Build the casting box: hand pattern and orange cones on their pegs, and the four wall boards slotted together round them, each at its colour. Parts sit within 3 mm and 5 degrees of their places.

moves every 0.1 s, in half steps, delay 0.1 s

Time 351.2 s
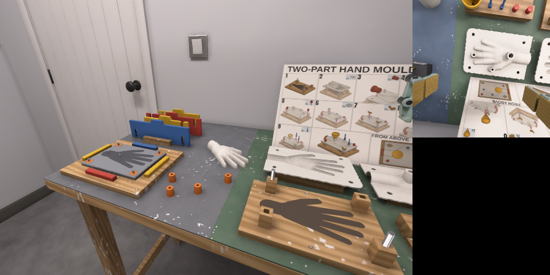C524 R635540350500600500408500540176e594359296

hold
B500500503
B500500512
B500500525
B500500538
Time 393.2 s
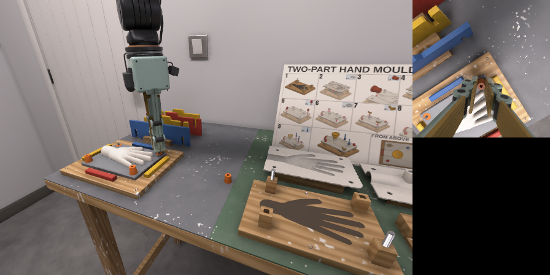C524 R459562382501600500544499410017e487377327

R500514500
hold
hold
R500504500500500500511
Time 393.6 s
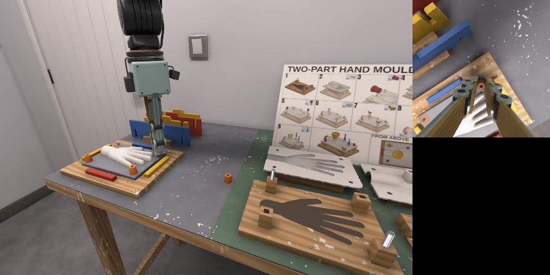C524 R459564382500600500544500410017e487379328

hold
hold
hold
hold
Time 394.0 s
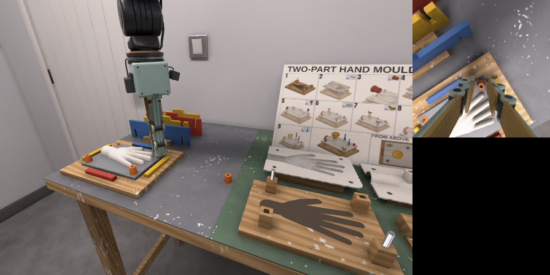C524 R459565382500600500544500410028e487379328

hold
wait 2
R500482500
R502462501500500500506
R511446494
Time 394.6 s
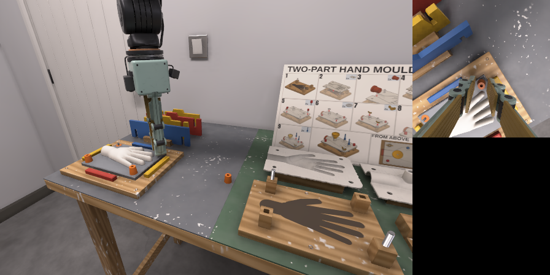C524 R459562382500600500544500410028e487378327

R525444486
R560464468
R593490450
R610510440
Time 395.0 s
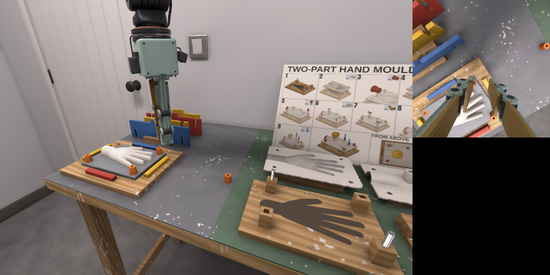C524 R468553377500600501544500410034e494370320

R613516437
R613522437
R610526438
R600528443
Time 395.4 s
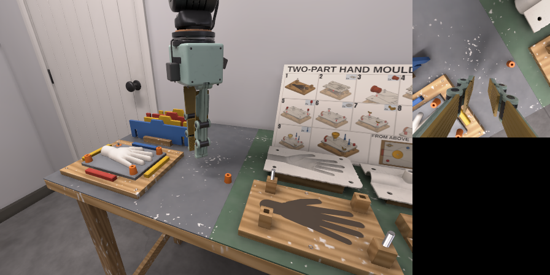C524 R493557363499600501544502410034e507364317

R585528454
R557526469
R531522482
R510514491
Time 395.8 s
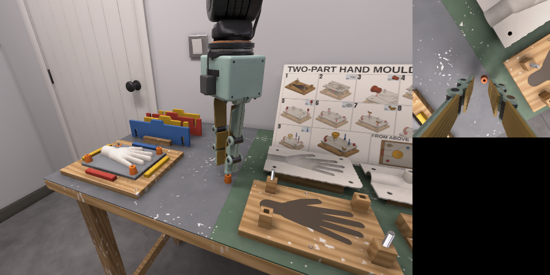C524 R508562355499600501544501410034e517364320

R503504499
hold
R500500500
R500504500
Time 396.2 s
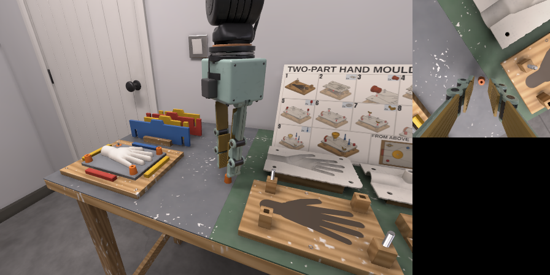C524 R509563354500600500544500410034e516365321

R500518500
R502532501
R500534500
R500526500
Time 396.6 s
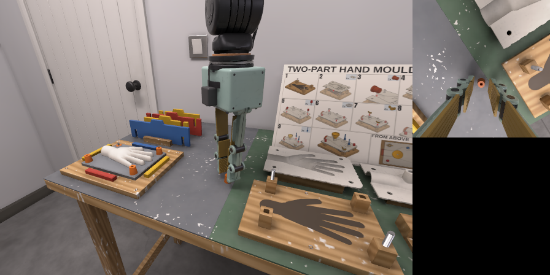C524 R509568354500600500544500410034e516368325

R500516500
hold
hold
R500498500500500500466
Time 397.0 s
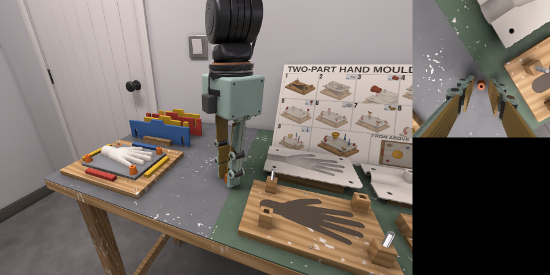C524 R509571354500600500544500410034e515371329

hold
hold
hold
hold
hold
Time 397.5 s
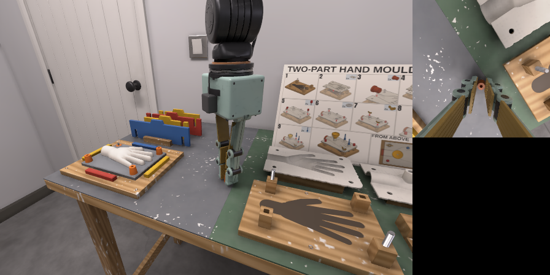C524 R509571354500600500544500410018e515371329

hold
hold
R497486501
R490470505
R460460519
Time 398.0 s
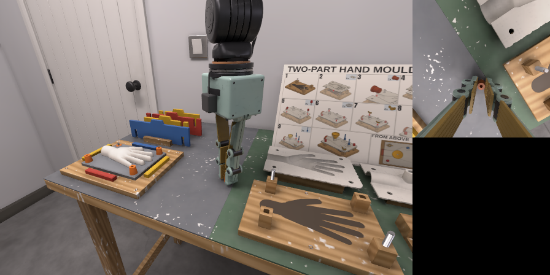C524 R509570354500600500544500410017e515370328

R428462536500498500500
R404466546
R396468551499496502500
R393474553
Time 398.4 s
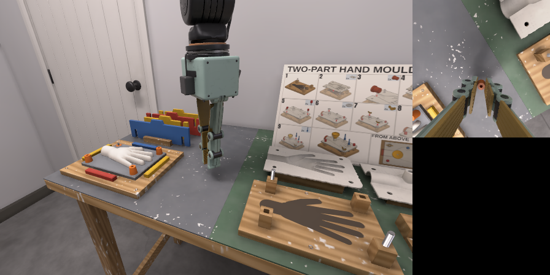C524 R496561361502600500545499411017e507367321

R391478552500496504500
R391480554502496505500
R391482554502496505500
R391484554
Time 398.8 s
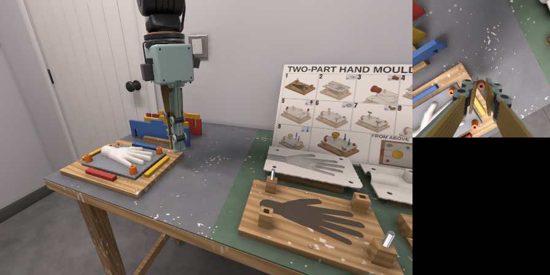C524 R472555373502600499547498412017e496369320

R389486553502496505500
R389492553
R388496555502496505500
R390504556
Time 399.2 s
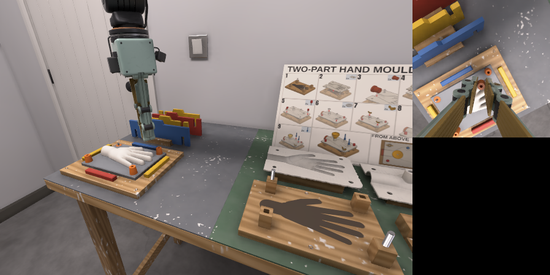C524 R449552384502600499550498413017e484375322

R395510553503496503500
R409524546
R429534534
R457536522
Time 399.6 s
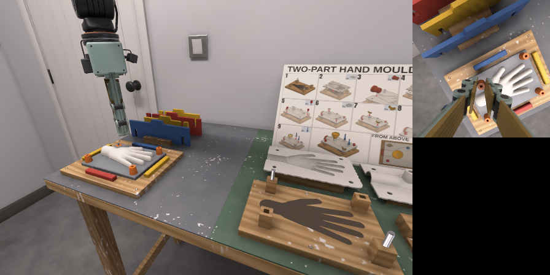C524 R426554396503600499552497414017e471386327

R481528510
R497516503502500505500
hold
hold
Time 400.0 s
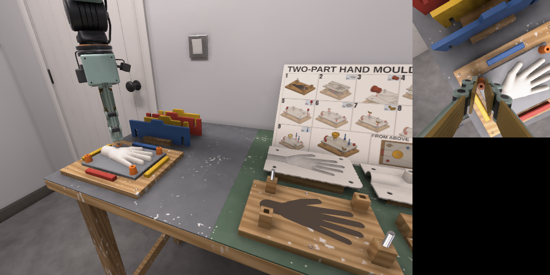C524 R420560399501600500552500414017e467391330

hold
R500508500
R500514500
R500518500
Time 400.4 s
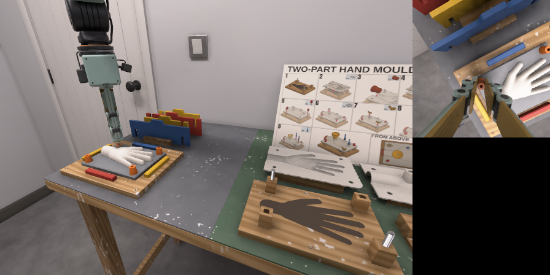C524 R420560399500600500552500414017e467391331

R500518500
R500516500
R500514500
hold
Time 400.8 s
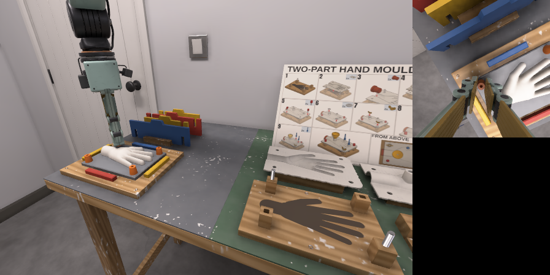C524 R420564399500600500552500414017e466393332

hold
R500506500500500500510
hold
hold
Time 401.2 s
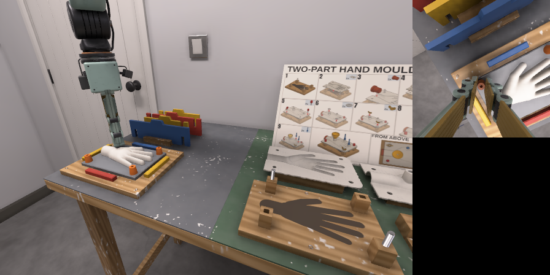C524 R420564399500600500552500414018e466394332

hold
hold
hold
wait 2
R500482500
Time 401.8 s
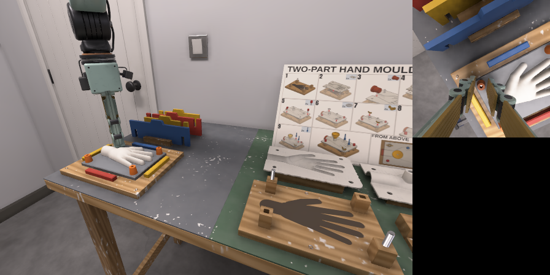C524 R420565399500600500552500414028e466394332

R501462503500500500503
R515440517500504500500
R534430535500514500500
R559432558498536499500
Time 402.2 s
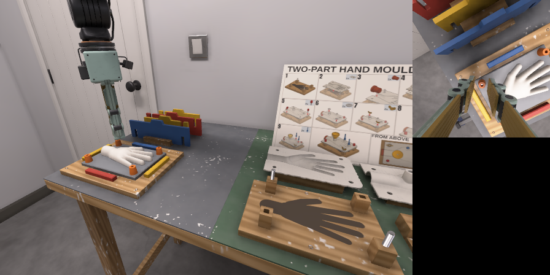C524 R422556401500600500550500413031e469390330

R573446576498556499500
R581464588500566500500
R585470589500568500500
R589480591501568498500
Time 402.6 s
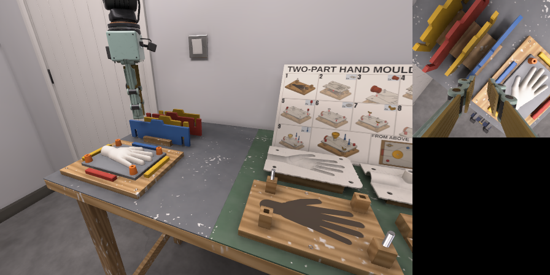C524 R438544417500600500510500400031e480387334

R587492590501566498500
R576504579503552499500
R566516567503538499500
R541524542503520497500
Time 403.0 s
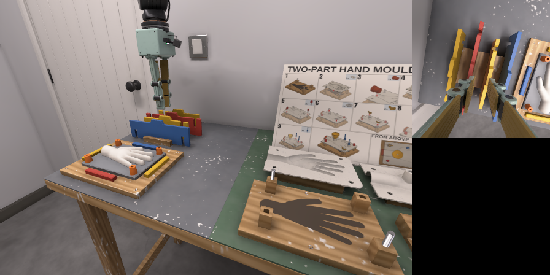C524 R456543435499600499467498406031e491392344

R520524521503506497500
R504516506
hold
hold
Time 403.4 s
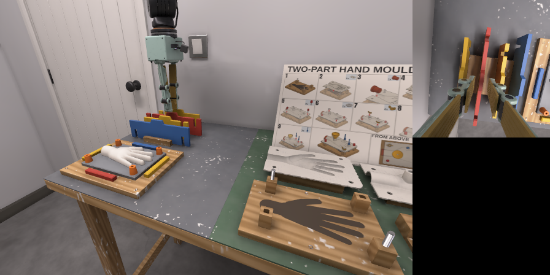C524 R460547440500600499461499408031e494396349

hold
R501514498
R501530498
R500548500
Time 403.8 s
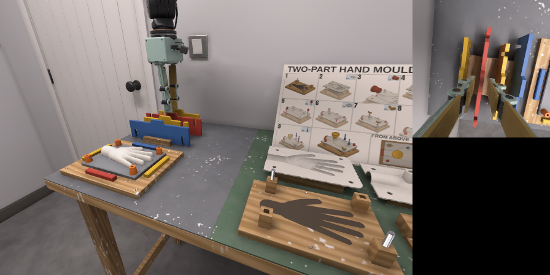C524 R460549439500600500461500408031e494396348

R500554500
R500546500
R500528500
hold
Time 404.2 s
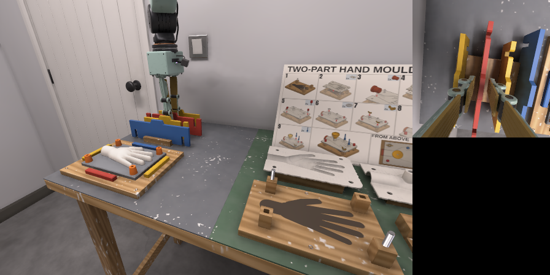C524 R460559439500600500461500408031e492401352

R500504500
hold
R500500500500500500469
hold
hold
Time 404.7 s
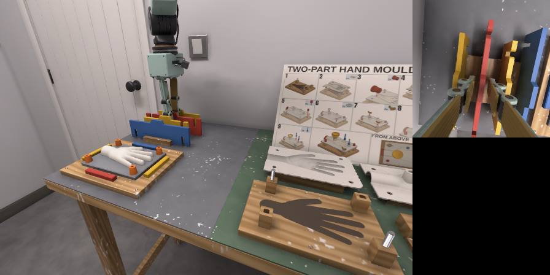C524 R460560439500600500461500408031e492402353

hold
hold
hold
hold
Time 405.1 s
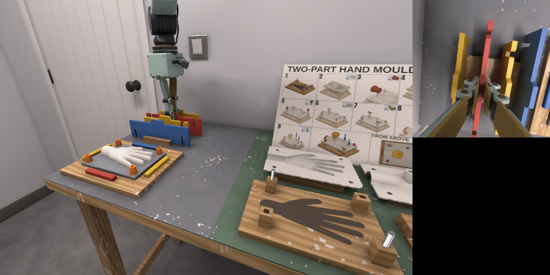C524 R460560439500600500461500408009e492402353

hold
R500488500
R500472500
R501444498
R499426497
R498422495
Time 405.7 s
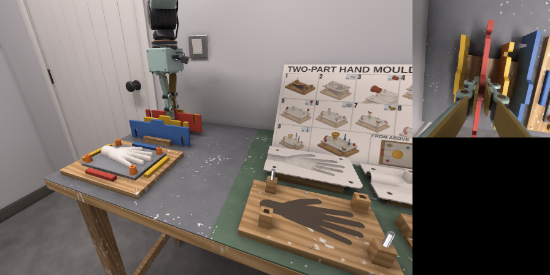C524 R460554439500600500461500408009e493398350

R497436492
R496456494
R496472494
hold
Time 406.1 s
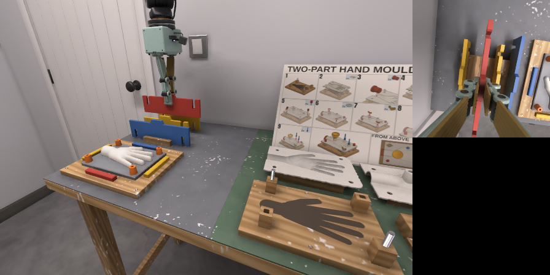C524 R460539438500600500461500408009e494391345

hold
R500500500
hold
R499496497
